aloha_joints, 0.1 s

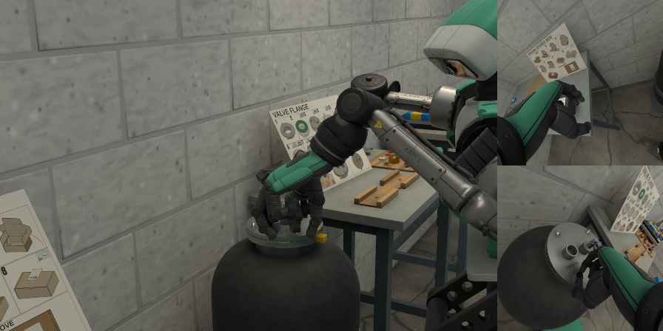R joints 105 20 -112 102 -107 100 -34, 472 -84 34, 0 0 -100, 44 -90 0, 5, tips 18 32 106, 18 60 108, 6 44 64, -10 42 57, -21 41 52. L joints 135 114 -95 137 82 -90 32, 339 399 232, 0 -1 -100, -99 -17 0, 44, tips 15 -17 125, 24 -76 125, 6 -77 125, -10 -40 66, -22 -39 60. Torso joints 251. Base. Camera 100 1230 567, 34 -91 -26, -94 -34 -3
[2.350, 1.986, -1.666, 2.391, 1.423, -1.570, 0.550, 0.46, 0.015, -0.017, 0.125, 0.024, -0.076, 0.125, 0.006, -0.077, 0.125, -0.010, -0.040, 0.066, -0.022, -0.039, 0.060, 1.835, 0.346, -1.963, 1.772, -1.873, 1.738, -0.599, 0.05, 0.018, 0.032, 0.106, 0.018, 0.060, 0.108, 0.006, 0.044, 0.064, -0.010, 0.042, 0.057, -0.021, 0.041, 0.052, 0.251, 0.000, 0.000, 0.000]

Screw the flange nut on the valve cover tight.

[2.349, 1.984, -1.669, 2.392, 1.421, -1.568, 0.552, 0.46, 0.015, -0.017, 0.125, 0.024, -0.076, 0.125, 0.006, -0.077, 0.125, -0.010, -0.040, 0.067, -0.021, -0.040, 0.059, 1.829, 0.226, -1.985, 1.522, -1.590, 1.823, -0.287, 0.00, 0.018, 0.038, 0.104, 0.019, 0.054, 0.105, 0.006, 0.044, 0.064, -0.011, 0.042, 0.056, -0.021, 0.042, 0.051, 0.252, 0.000, 0.000, 0.000]
